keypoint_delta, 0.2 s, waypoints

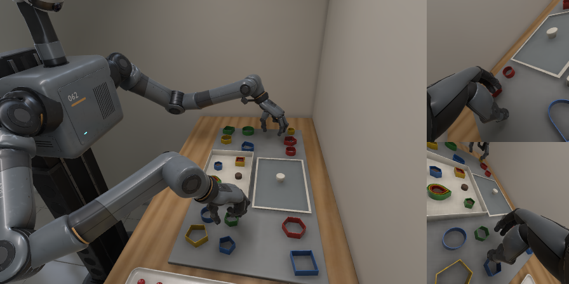R -5 520 457, 0 100 -1, 89 1 46, 46, tips 17 16 124, 26 78 125, 6 78 124, -13 40 66. L 213 530 918, -1 100 0, -87 -1 49, 50, tips 17 -14 124, 27 -80 125, 6 -80 125, -13 -40 67. Base. Camera 606, -5 53 85, 100 9 0

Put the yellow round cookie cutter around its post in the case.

R500500500496500498504500502t500500500i500500500m500500500r500500499 L539499528495501494511500506t500500500i500499500m500500500r500500500 B500500500
